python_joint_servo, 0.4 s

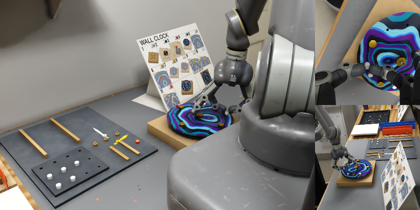R joints 58 31 17 121 -21 34 -75, 406 -298 99, 4 3 -100, 83 56 5, 5, tips 0 -16 158, 30 100 175, 0 13 160, -30 99 175. Torso joints 797. Base. Camera -107 379 529, 71 -55 -44, -62 -79 -1
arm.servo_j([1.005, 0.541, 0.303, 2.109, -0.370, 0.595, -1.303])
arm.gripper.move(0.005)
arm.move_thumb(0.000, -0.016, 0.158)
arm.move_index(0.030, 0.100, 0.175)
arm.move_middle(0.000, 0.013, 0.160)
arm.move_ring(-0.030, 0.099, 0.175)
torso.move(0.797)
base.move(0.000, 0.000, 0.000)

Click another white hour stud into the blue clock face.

arm.servo_j([0.995, 0.565, 0.291, 2.106, -0.374, 0.570, -1.288])
arm.gripper.move(0.000)
arm.move_thumb(0.000, -0.011, 0.155)
arm.move_index(0.030, 0.099, 0.175)
arm.move_middle(0.000, 0.005, 0.156)
